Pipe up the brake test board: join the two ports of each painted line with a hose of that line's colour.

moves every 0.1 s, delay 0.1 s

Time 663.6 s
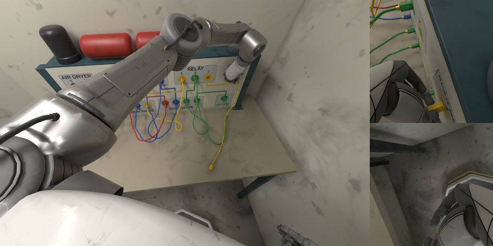C552 R578647251437524574525596490009t517533622i518569624m507547580r489544571e599589134 L569609411552571548576436511000t518461622i519437623m507452568r489453560e495539344 E522552

L496500503t504467481
L497500500t502479490i504522488
L497500499t501496499i501504499
Lt500500499i500499500
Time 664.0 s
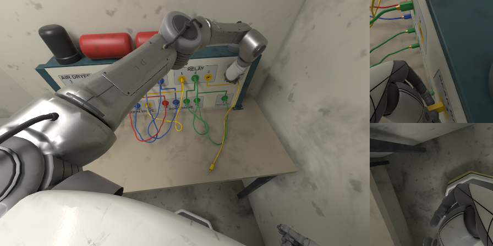C552 R578647251437524574525596490009t517533622i518569624m507547580r489544571e599589133 L569609410552570549576436511000t518461622i519438624m507452568r489453560e494538343 E522552

Lt500500499
L498500501t500500499i499498500
hold
Lt499503500i499495500
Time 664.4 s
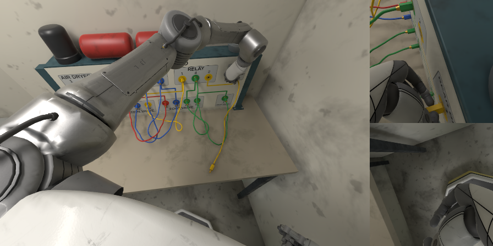C552 R579647250437524574525596490009t517533622i518569624m507547580r489544571e599589132 L569609410552570549576436511003t517463622i519436624m507452568r489453560e494537343 E522552

Lt499506501i499494500m500501505r500502504
Lt499506501i500496500m500501506r500501505
Lt500503500i500499500m500500506r500501506
Lm500500507r500501506
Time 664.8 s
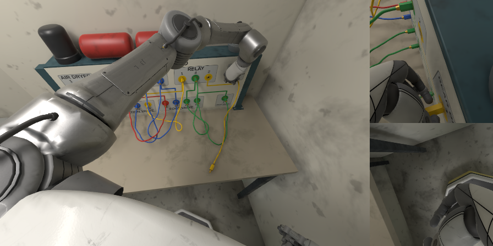C552 R579647250437524574525596490009t517533622i518569624m507547580r489544571e599589132 L569609410552570549576436511011t516469622i518430624m507453573r489454565e494537343 E522552

Lt500499500
Lm500500504r500502504
hold
hold
hold
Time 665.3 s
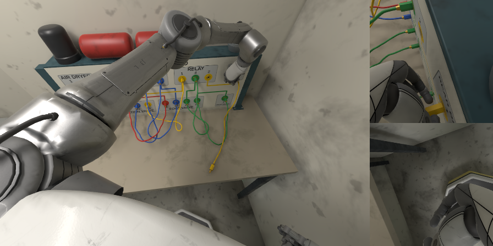C552 R579647250437524574525596490009t517533622i518569624m507547580r489544571e599589132 L569609410552570549576436511010t517468622i518431624m507453580r489457571e494537343 E522552

hold
L498499498
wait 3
L493491492t500501500i500499500
L489485483500499500500
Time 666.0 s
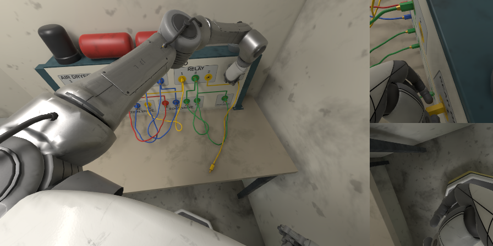C552 R579647250437524574525596490009t517533622i518569624m507547580r489544571e599589132 L569609409552570549576436511010t517468622i518431624m507453580r489457571e492535344 E522552

L490487472500496501500
L495495464500492502500
L499501464499487504500
L501503469499483505500
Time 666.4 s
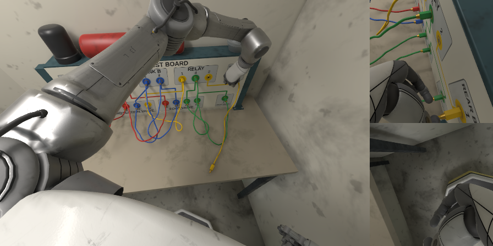C552 R579647250437524574525596490009t517533622i518569624m507547580r489544571e599589132 L566605398547571553576437517011t516469622i518430624m507453580r489457571e491527344 E522552

L500505472499481506500
L499505472499481505500
L496505472498481505500
L495506472498481505500
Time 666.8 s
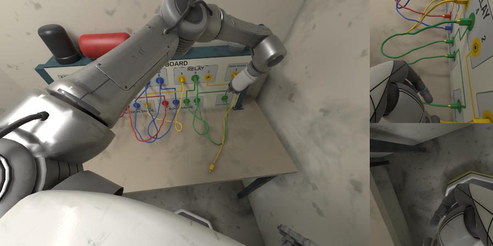C552 R579647250437524574525596490009t517533622i518569624m507547580r489544571e599589132 L565607388529574561574442535012t516469622i518430624m507453580r489457571e496527340 E522552

L495508472498481505500
L495509472497481505500
L494510473497481505500
L493510473497481505500
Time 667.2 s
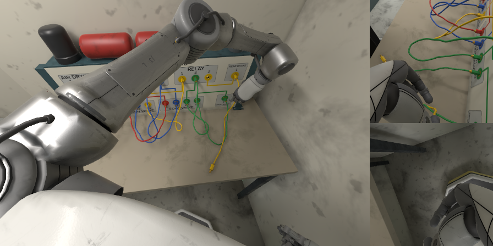C552 R579647250437524574525596490009t517533622i518569624m507547580r489544571e599589132 L562610377506577564565449556012t516469622i518430624m507453580r489457571e503531337 E522552

L492511472497481504500
L492511473496481504500
L491512474496481504500
L491513474496481504500
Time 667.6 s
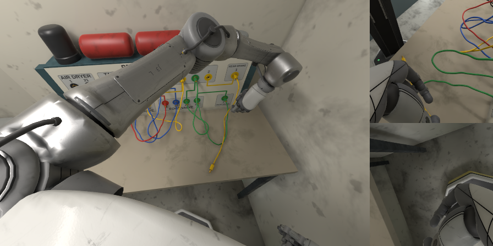C552 R578647250437524574525596490009t517533622i518569624m507547580r489544571e599589132 L559615366484579559551455574012t516469622i518430624m507453580r489457571e507537335 E522552

L491513475496481503500
L490514475495481503500
L489514476495481503500e498515501
L489515476495481502500
